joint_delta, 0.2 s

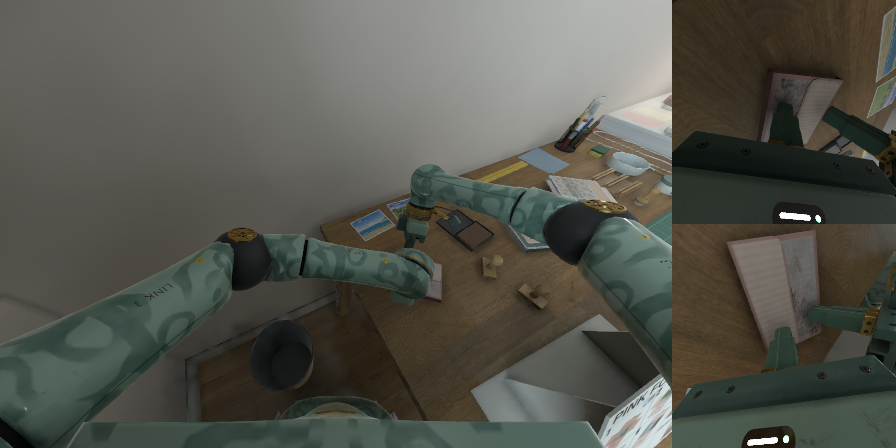R joints 79 27 -95 60 135 -105 -9, 493 -198 46, -42 12 -90, -86 26 44, 0. L joints 71 -13 -103 73 63 -78 14, 425 -181 27, 37 -23 -90, 87 -25 42, 0. Torso joints 306. Base. Head 0 50. Camera 155 0 588, 64 0 -77, 0 -100 0

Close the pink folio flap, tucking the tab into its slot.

R501498500496503497499500 L497499499494498505496501 B500500500
